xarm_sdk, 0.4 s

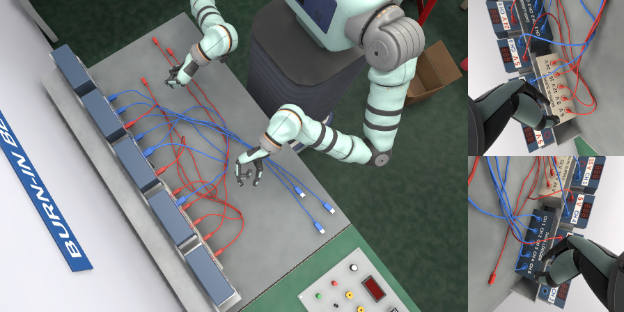R 467 -115 152, 45 -64 -62, 82 57 0, 13, tips 13 22 104, 13 57 105, 6 36 62. L 466 278 153, 45 65 -62, -82 57 0, 14, tips 13 -21 105, 13 -58 105, 6 -37 62. Base. Camera 607 391 1094, -16 -20 -97, -81 58 1
right.set_servo_cartesian([467.0, -115.4, 151.6, 180.0, 51.9, 125.0])
right.set_gripper_position(133)
right.move_thumb(13.0, 21.5, 104.0)
right.move_index(13.3, 57.3, 105.4)
right.move_middle(5.5, 36.2, 62.2)
left.set_servo_cartesian([465.8, 277.8, 152.7, 179.7, 52.0, -125.2])
left.set_gripper_position(144)
left.move_thumb(13.1, -21.0, 104.8)
left.move_index(13.2, -58.0, 105.5)
left.move_middle(5.6, -36.5, 62.4)
base.move(0.0, 0.0, 0.0)

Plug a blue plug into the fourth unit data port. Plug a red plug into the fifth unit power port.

right.set_servo_cartesian([467.0, -115.8, 151.5, 179.9, 51.8, 125.0])
right.set_gripper_position(139)
right.move_thumb(12.8, 21.4, 104.0)
right.move_index(13.3, 56.7, 104.8)
right.move_middle(5.5, 36.2, 62.3)
left.set_servo_cartesian([465.5, 277.7, 152.5, 179.5, 52.1, -125.2])
left.move_thumb(12.9, -21.1, 104.7)
left.move_index(13.2, -58.1, 105.5)
left.move_middle(5.6, -36.6, 62.6)
base.move(0.0, -95.7, 0.0)
